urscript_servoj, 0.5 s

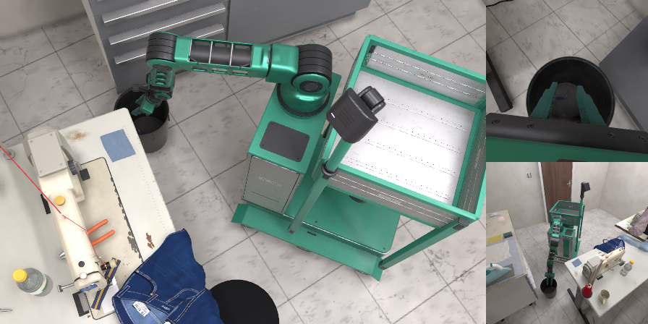R joints -17 85 -13 94 -8 -30 11, 895 18 327, 50 6 -87, 12 -99 0, 43. Camera 241 839 2373, 7 -35 -93, -93 -37 7
servoj([-0.2977, 1.4837, -0.2288, 1.6463, -0.1348, -0.5151, 0.1866])
rq_move(170)

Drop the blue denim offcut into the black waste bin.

servoj([-0.3024, 1.4448, -0.2303, 1.7099, -0.1393, -0.5386, 0.1778])
rq_move(156)
